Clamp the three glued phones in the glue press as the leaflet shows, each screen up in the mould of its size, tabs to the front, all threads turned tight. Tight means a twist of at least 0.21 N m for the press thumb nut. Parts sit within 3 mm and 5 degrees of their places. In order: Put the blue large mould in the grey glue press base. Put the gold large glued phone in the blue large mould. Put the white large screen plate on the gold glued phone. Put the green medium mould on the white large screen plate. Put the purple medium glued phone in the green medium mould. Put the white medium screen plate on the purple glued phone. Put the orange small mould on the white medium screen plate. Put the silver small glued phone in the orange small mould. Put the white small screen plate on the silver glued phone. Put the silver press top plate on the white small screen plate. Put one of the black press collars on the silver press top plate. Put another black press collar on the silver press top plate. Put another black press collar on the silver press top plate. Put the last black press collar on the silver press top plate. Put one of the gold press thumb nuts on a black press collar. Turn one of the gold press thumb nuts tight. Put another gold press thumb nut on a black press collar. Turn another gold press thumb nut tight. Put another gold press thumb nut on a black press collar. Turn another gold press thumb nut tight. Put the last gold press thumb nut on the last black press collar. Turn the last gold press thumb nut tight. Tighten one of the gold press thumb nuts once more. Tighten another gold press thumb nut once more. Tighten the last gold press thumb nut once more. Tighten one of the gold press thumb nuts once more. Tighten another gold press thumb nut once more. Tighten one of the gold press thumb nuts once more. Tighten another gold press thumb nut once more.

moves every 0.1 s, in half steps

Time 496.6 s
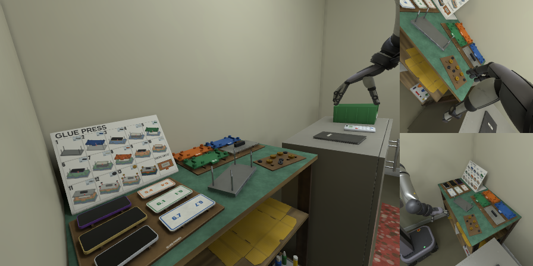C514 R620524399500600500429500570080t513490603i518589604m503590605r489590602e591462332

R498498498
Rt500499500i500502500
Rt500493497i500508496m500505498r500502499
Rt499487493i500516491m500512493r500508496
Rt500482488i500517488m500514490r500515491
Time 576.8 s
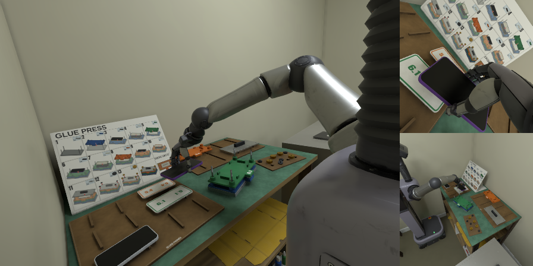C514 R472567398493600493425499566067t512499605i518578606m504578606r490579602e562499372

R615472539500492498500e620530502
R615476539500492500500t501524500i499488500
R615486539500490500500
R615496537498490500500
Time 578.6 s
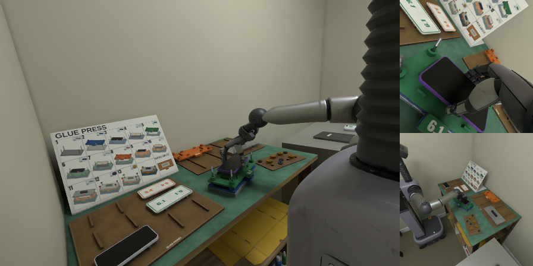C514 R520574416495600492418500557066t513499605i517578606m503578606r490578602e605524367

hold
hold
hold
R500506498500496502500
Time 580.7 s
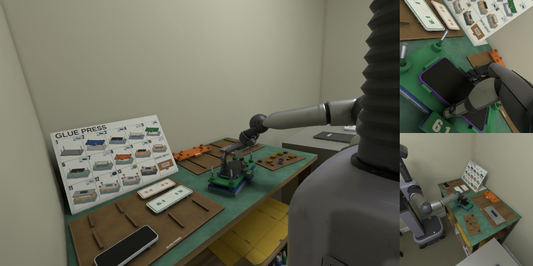C514 R520579415494599492416499554078t513493604i517584605m503583605r488584602e605526368

Rm500509500
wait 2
Rt499499500
hold
R498490498t499498499m500500499e502506500
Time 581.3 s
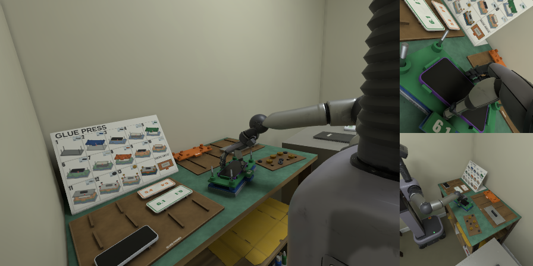C514 R520579415494599491416499554080t513493604i517586605m503589605r489587602e605526368

R494472497m500499500
R476462487500502498500t500499500m500498500
R444466473500506498500
R414478460502510498500t500501500m500498500
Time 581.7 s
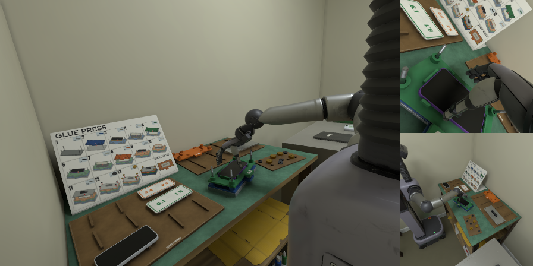C514 R516575414494599491417500555080t512492604i517586605m503588605r489587602e602523369

R397490453500512500500
R392498448500512500500e413430521
R392504448500512500500e401438518
R392510448502512500500e392444515
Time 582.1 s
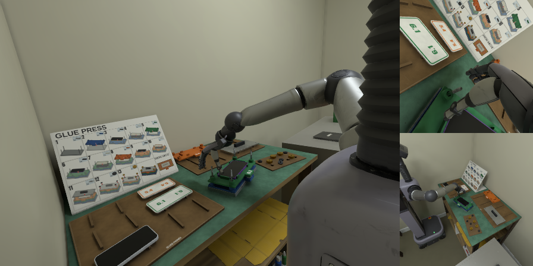C514 R495574404495600492422501562080t512492604i517586605m503587605r489587602e587510372

R390514447502512500500e386452510
R390516445500512500500e381462505
R392516448500512500500e380474500
R395516450500512500500e383482495
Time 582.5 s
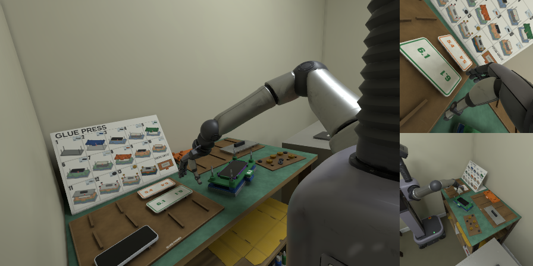C514 R476577395495600493426501568080t512492604i517586605m503587605r489587602e566502374

R399514451502512500500e390492490
R412512457502510500500
R433510465500508502500
R457506478500506502500
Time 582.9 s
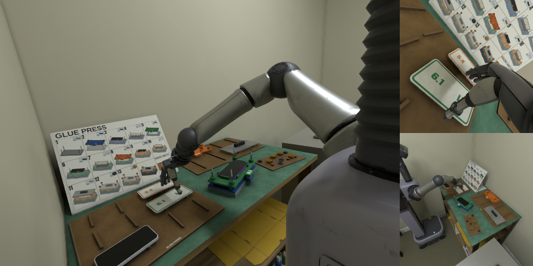C514 R461580388494600494430501572080t512492604i517586605m503587605r489587602e549501372

R480502488
hold
hold
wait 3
R502498500
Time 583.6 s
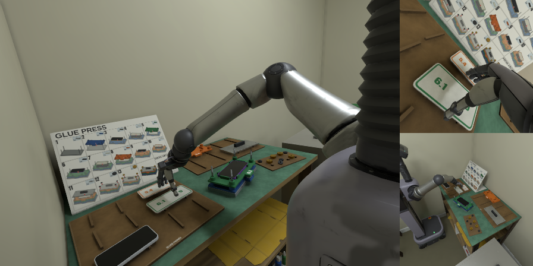C514 R460580387494600494431500573080t512492604i517586605m503587605r489587602e546501371

hold
hold
hold
hold
R499512496
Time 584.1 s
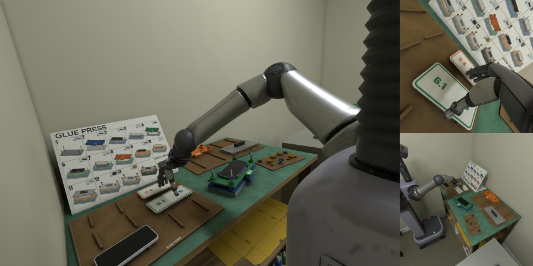C514 R460580388494600494431500573080t512492604i517586605m503587605r489587602e546501371

R499524494500498500500
R499532494
R501530496
R501526496
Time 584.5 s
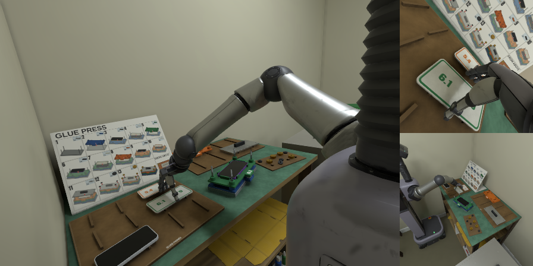C514 R460585387494600494431500572080t512492604i517586605m503587605r489587602e544503372

R500522498
hold
hold
R500500498
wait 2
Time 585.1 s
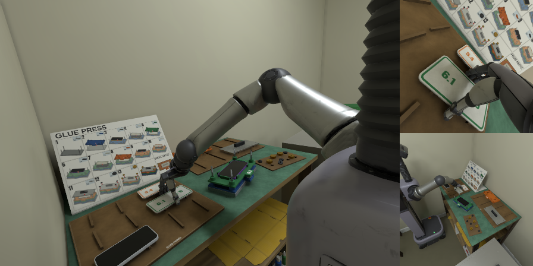C514 R460588387494600494431500572080t512492604i517586605m503587605r489587602e543504372

Rt500503501i500494500m500495500r500495500
Rt500509501i501493500m500494500
Ri501494500m500494500r500495500
Rt500502499i500497500m500495500r500495500
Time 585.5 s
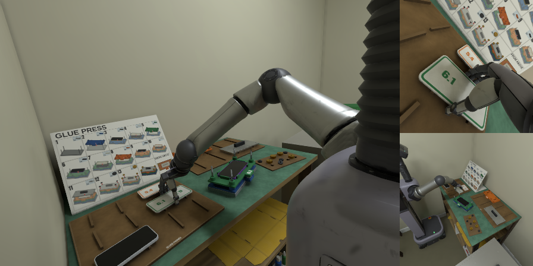C514 R460588387494600494431500572070t512499605i518581605m503581605r489582602e543504372

Rt500498500i500495501m500499500r500493500
R498498498t500504502i499493501m500499500
Rt501511503i500493501m500498501r500499500
Rt501513502i500496500
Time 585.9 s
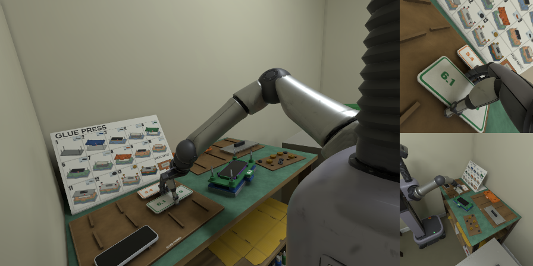C514 R460588387494600494431500572069t513496605i517577605m503579605r489578602e543504372

R500496498t501513501i500495500m500497500
R502480500t500511501
R508458503i500493501r500498500
R528436511502498500500
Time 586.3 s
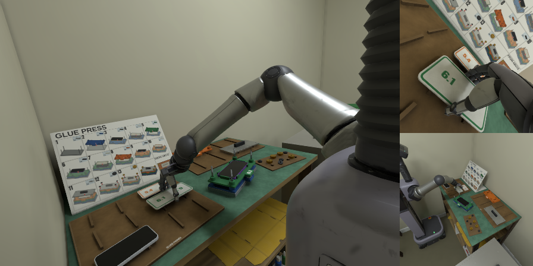C514 R461583388494600494431500572068t513498605i518578605m503579605r489579602e545503372

R551424522502494500500e577474500
R571420531500492500500e599482504
R583422538500492500500e609492504
R590432543500490500500e614504501
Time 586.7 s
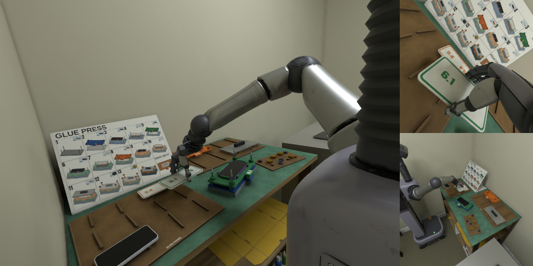C514 R473570394494600494427499569068t513498605i518578605m503579605r489579602e561499372

R595446546500490498500e614518501
R601466547498490498500
R605482550500490498500
R607492550500488500500t498510501
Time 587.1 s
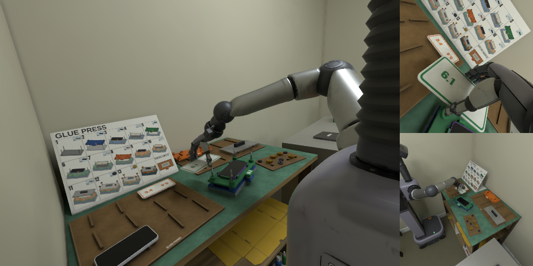C514 R492564403495600494423500564068t513498605i518578605m503579605r489579602e581503372

R609498551500488500500
R608498552500488500500e592572486
R606502552500490498500e582576485
R593524546500490498500
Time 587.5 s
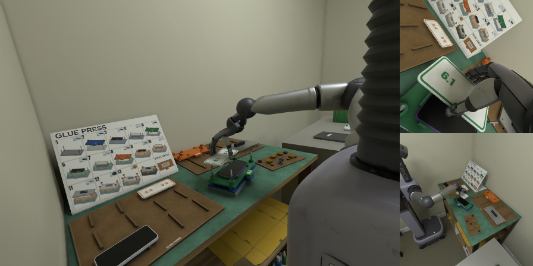C514 R511564412495600493419500559068t512498605i518578605m503579605r489579602e598516369

R577544536500492498500
R549554523t501510501m500498500
R524548511
R508530501
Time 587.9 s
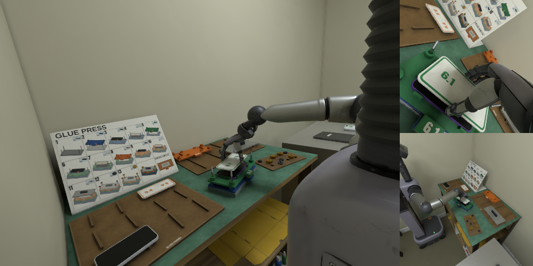C514 R519573416495600493417500556068t512498605i518578605m503579605r489579602e604524368

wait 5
R498498500
hold
hold
R498498498
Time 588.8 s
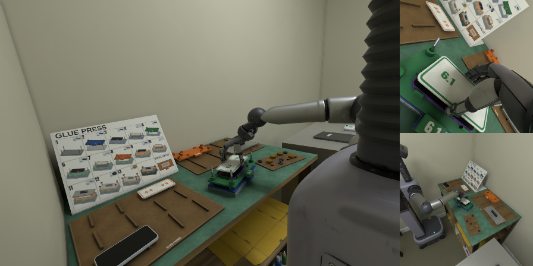C514 R519574416496600493417500556068t512498605i518578605m503579605r489579602e604525368

hold
hold
R499510496500500502500
R501522494497500504500
R501526494
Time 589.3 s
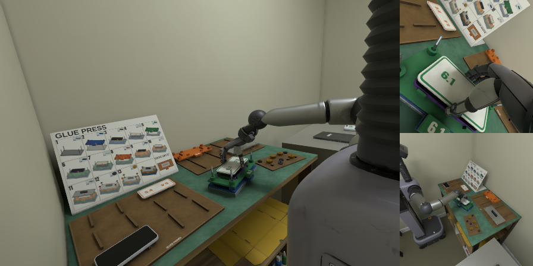C514 R519576416495600492417500556068t512498605i518578605m503579605r489579602e605526368

R501520496
R500512498
hold
hold
hold
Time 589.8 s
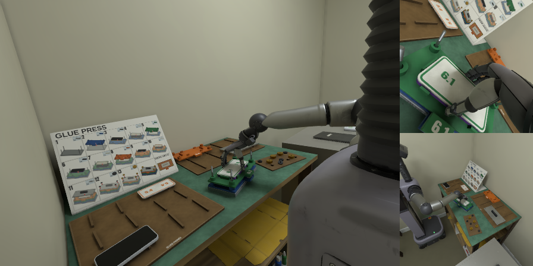C514 R520579416494599492417500556068t512498605i518578605m503579605r489579602e605527368

hold
Rt500508501i499496500r501499500
R498500498t500503501i500499500m500499500
Rt500499500i500501500m500501500r500501500
Rt500498500i500502500m500502500r499502500
Rt500497499i500503500m500504500r499504500
Rt500497499i500504500m500505500r500505500
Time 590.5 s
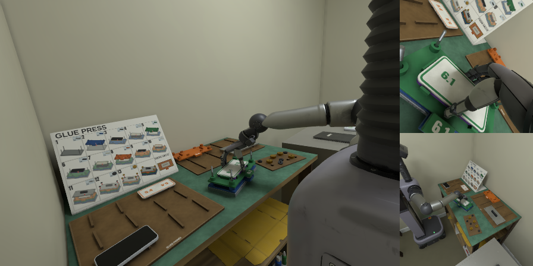C514 R520579416494599492417500556072t512495605i517580605m503580605r489580602e605527368

Ri500505500m500506500r500507500
Rt500499500i500504500
hold
Ri500501500
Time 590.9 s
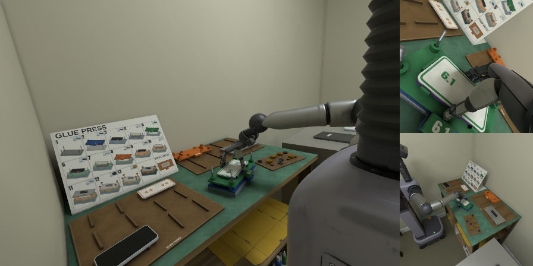C514 R520579416494599492417500556080t512493604i518586605m503586605r489587602e605527368

Rt501500500
hold
R498494500
R498478500t500499500
R498456498
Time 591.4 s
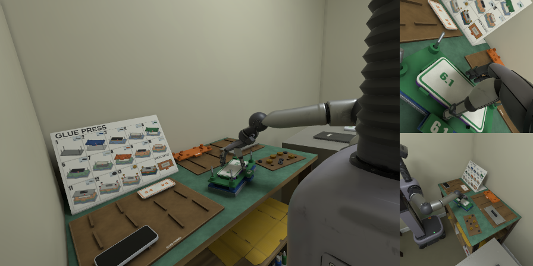C514 R520577416494599492417500556080t513492604i518586605m503587605r489588602e605526368

R498432498
R500418498
R500422498
R498438498500498500500
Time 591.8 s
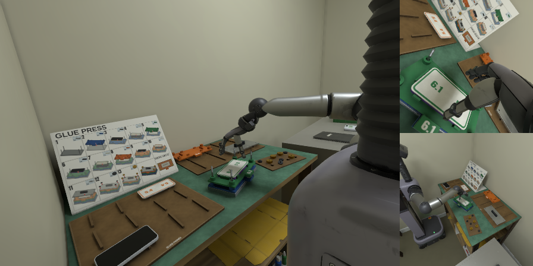C514 R520564416494599492417500556080t513492604i518586605m503587605r489588602e605524367

R498464498
hold
hold
hold
B500499500
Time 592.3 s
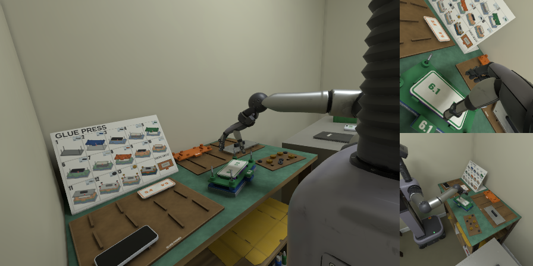C514 R520561416494599492417500556080t513492604i518586605m503587605r489588602e605522367

B503494500
B509484500
B515472500
B520461499
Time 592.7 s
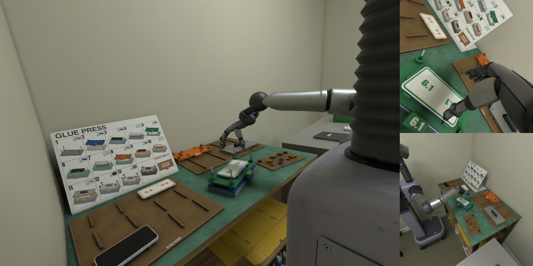C514 R521560420494600492417499556080t513492604i518586605m503587605r489588602e608522374

B525453499
B528449500
B529446500
B528446499
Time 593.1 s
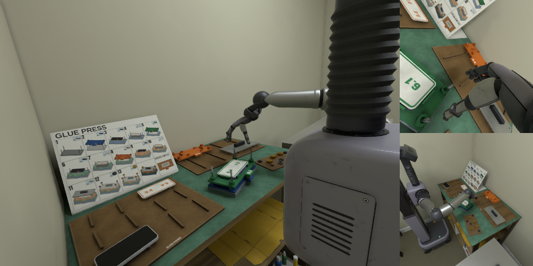C514 R531561442494599492417500556080t513492604i518586605m503587605r489588602e617522397

B527448499
B525453500
B521460500
B516470500
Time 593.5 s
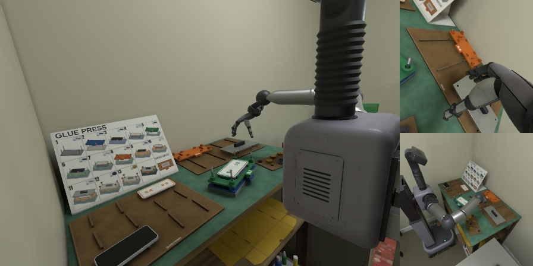C514 R541561466494599491417500556080t513492604i518586605m503587605r489588602e627522419

B510481500
B505492500
hold
hold
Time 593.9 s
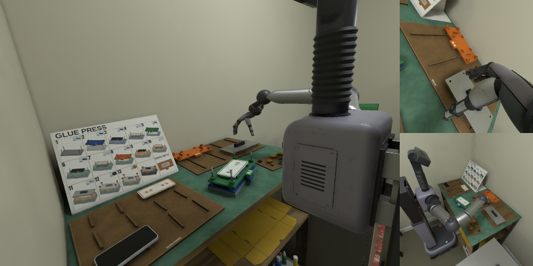C514 R544561473494599492417500556080t513492604i518586605m503587605r489588602e629522424

hold
hold
hold
hold
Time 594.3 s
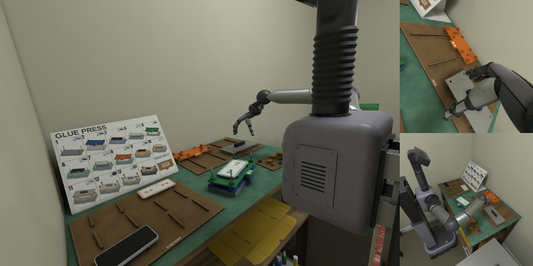C514 R544561473494599492417500556080t513492604i518586605m503587605r489588602e629522424

hold
B501499500
B504495500
B506492500
B504494500
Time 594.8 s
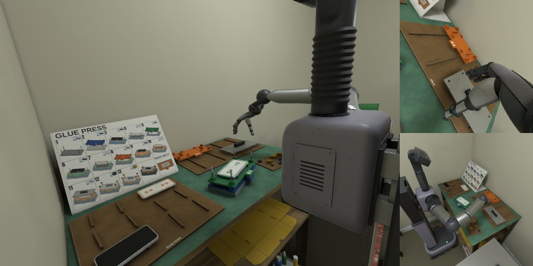C514 R545561475494599492417500556080t513492604i518586605m503587605r489588602e630522426

hold
hold
R477500504500502500500t500499500i500501500m500501500
R456510520500506502500
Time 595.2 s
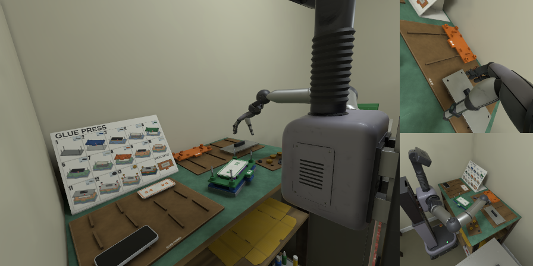C514 R545561475494599492417500556080t513492604i518587605m503587605r489588602e629521427

R425518533498510502500
R401522541499512504500
R386524546499514504500
R379526549499514504500
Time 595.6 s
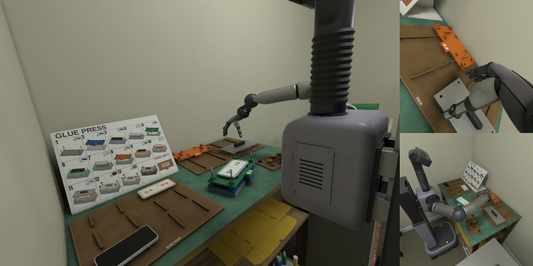C514 R532564481492599491421499561080t513491604i518586605m503587605r489588602e613512433

R377526549499514504500
R375526548499514506500e368512531
R375526548499516506500e367528524
R377528549499516506500
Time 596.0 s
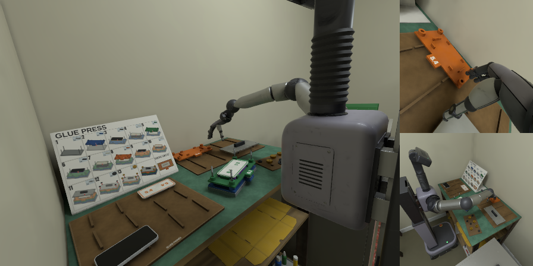C514 R510569490489599490426499567080t513491604i518586605m503587605r489588602e589512438

R381526547499516504500
R388524544501514504500
R408518536501512504500
R433512524501508504500
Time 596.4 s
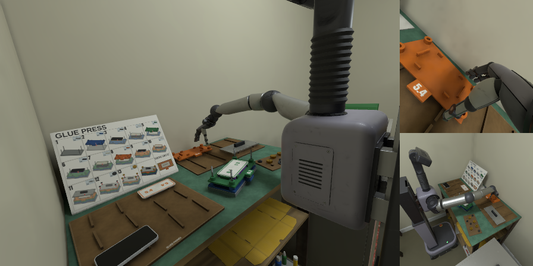C514 R487574500486599490433498574080t513491604i518586605m503587605r489588602e565522438

R463506514
hold
hold
hold
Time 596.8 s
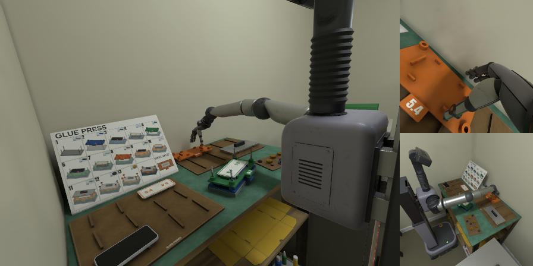C514 R482575501484598491434497575080t513491604i518586605m503587605r489588602e558527436

hold
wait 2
R502496498
hold
hold
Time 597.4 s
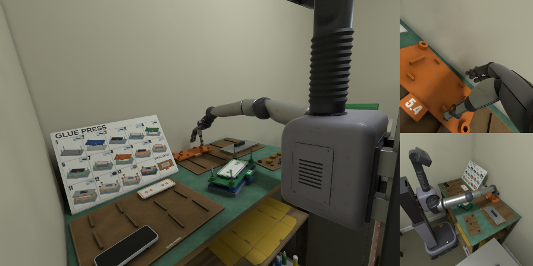C514 R483575502484598491435497576080t513491604i518586605m503587605r489588602e559527437

hold
R498516502500502500500
R495532503
R495540505498502500500
R496536501
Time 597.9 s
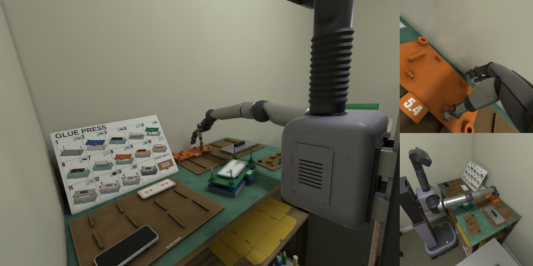C514 R482580503484598490435497576080t513491604i518586605m503587605r489588602e556530436

R498530500
R498524498
R500514498
hold
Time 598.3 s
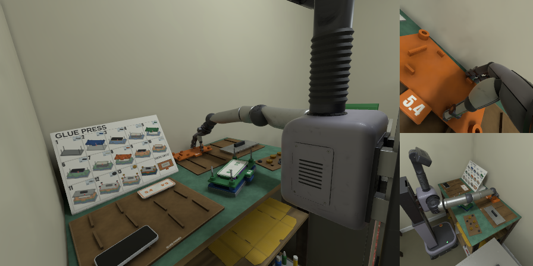C514 R482585503484598490435497576080t513491604i518586605m503587605r489588602e555534436

hold
R498502498
R498504498
hold
